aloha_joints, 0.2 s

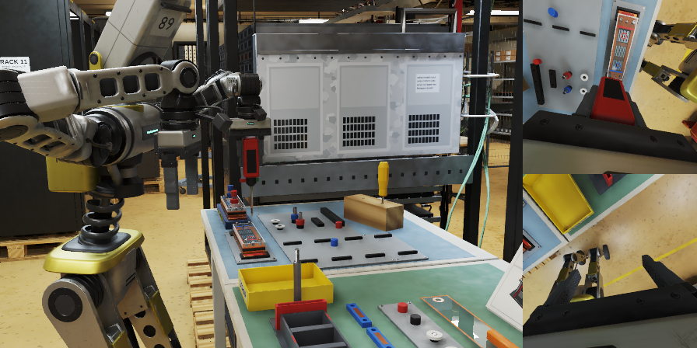R joints -9 105 32 134 -63 95 -129, 274 -296 230, 0 0 -100, 0 -100 0, 110. L joints 127 58 -108 130 -66 89 -5, 316 201 214, 0 -1 -100, -96 -28 0, 42. Torso joints 432. Base. Camera 543 -1168 424, -14 97 -17, 99 14 -2
[2.217, 1.010, -1.878, 2.264, -1.158, 1.546, -0.089, 0.38, -0.153, 1.830, 0.562, 2.346, -1.105, 1.667, -2.249, 1.00, 0.432, 0.000, 0.000, 0.000]

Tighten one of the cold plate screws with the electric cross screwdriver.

[2.219, 1.007, -1.877, 2.262, -1.155, 1.549, -0.088, 0.29, -0.150, 1.824, 0.561, 2.347, -1.108, 1.670, -2.249, 1.00, 0.432, 0.000, 0.000, 0.046]
